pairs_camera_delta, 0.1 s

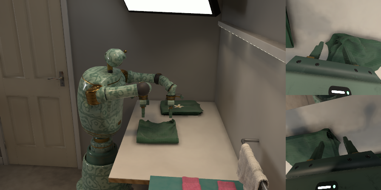R 3 147 2045, 1 97 24, 4 -24 97, 62. L 208 149 2034, 1 97 25, -5 25 -97, 62. Base. Camera 1708, -1 -94 -33

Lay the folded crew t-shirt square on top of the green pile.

R: position x=+0 y=+2 z=-2 rotation rx=-0.3 ry=+0.0 rz=+0.1 | L: position x=+1 y=+2 z=-2 rotation rx=-0.5 ry=+0.0 rz=+0.1 | base forward=+0 left=+0 turn_left=+0.0
